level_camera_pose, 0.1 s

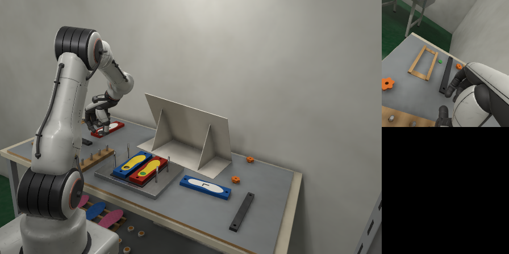R -350 586 1180, 5 100 -4, -80 6 59, 11, tips 25 44 155, 25 90 156, 9 61 106, -14 57 93, -31 55 84. Base. Camera 683, 4 39 92, 99 -11 0
R412646545505600496420506559011t500500500i500500500m500500500r500500500l500500500 B500500500

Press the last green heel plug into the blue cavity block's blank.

R400647551504600498416504555010i499499500
